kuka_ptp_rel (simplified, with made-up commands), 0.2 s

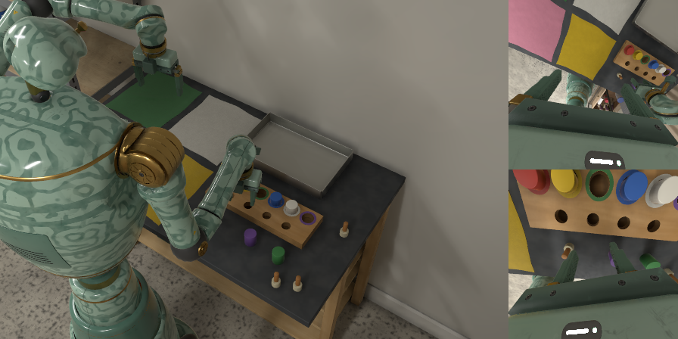R joints -1 7 8 112 133 143 113, 324 -314 108, 0 1 -100, 9 -100 -1, 58. L joints 109 4 -103 88 -100 95 -129, 410 -39 389, 0 0 -100, 0 -100 0, 110. Torso joints 492. Base. Camera -640 -722 1413, 62 24 -75, 36 -93 0

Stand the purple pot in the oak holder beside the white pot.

R: PTP_REL {A1 -4.97, A2 1.09, A3 4.06, A4 3.56, A5 2.77, A6 -0.60, A7 -2.07}
R: GRIP(61.3)
L: PTP_REL {A1 -0.09, A2 -0.03, A3 -0.05, A4 -0.07, A5 -0.03, A6 -0.05, A7 -0.02}
